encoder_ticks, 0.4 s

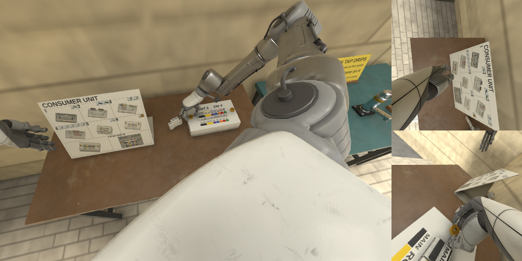R joints 53 77 -108 93 -9 20 60, 492 -380 79, 1 0 -100, 38 93 0, 32, tips 15 26 134, 26 75 136, 6 75 135, -11 44 71. L joints 42 38 -20 101 -116 92 -50, 617 83 353, 15 -88 -45, -27 -48 84, 40, tips 30 -104 101, 29 -155 104, 5 -166 111, -19 -156 105. Torso joints 934. Base. Head -43 58. Camera 103 -48 758, 38 -36 -85, -69 -73 0
2651,2927,817,3109,1949,2276,2734,32,15,26,134,26,75,136,6,75,135,-11,44,71,2530,2478,1818,3199,730,3097,1477,40,30,-104,101,29,-155,104,5,-166,111,-19,-156,105,934,0,0,2048,1555,2711

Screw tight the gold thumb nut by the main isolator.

2773,2796,720,2883,1747,2679,2516,33,14,26,134,26,75,136,6,75,135,-11,44,71,2529,2478,1819,3199,730,3097,1477,40,31,-104,101,29,-155,104,5,-165,111,-19,-156,105,934,0,0,2048,1555,2711
